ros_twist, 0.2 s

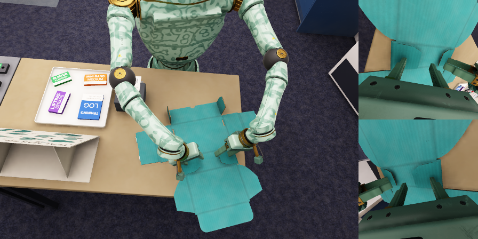R 675 -63 793, -1 47 -88, 3 -88 -47, 59. L 673 64 795, 2 -46 -89, 2 -89 46, 60. Base. Camera 971 -241 1745, -44 15 -88, 20 98 6

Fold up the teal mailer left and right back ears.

right_twist: {linear: {x: 0.002, y: -0.039, z: 0.083}, angular: {x: -0.11, y: -0.03, z: -0.01}}
right_gripper: {position: 0.060}
left_twist: {linear: {x: -0.001, y: 0.051, z: 0.073}, angular: {x: 0.11, y: 0.00, z: 0.00}}
left_gripper: {position: 0.060}
cmd_vel: {linear: {x: 0.000, y: 0.000}, angular: {z: 0.00}}
